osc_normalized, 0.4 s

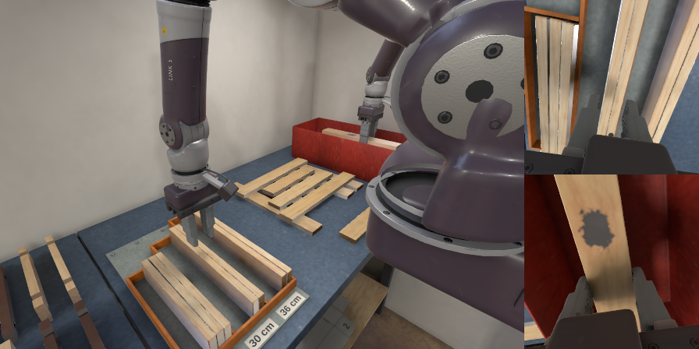R 430 -505 129, 1 1 -100, -1 -100 -1, 46. L 431 233 107, 1 -1 -100, 0 -100 1, 28. Base. Camera 31 448 456, 64 -63 -44, -71 -71 -2

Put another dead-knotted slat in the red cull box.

[0.004, -0.007, -0.403, -0.006, 0.001, 0.000, 0.22, 0.000, 0.000, 0.000, 0.000, 0.000, 0.000, 0.40, 0.000, 0.000, 0.000]
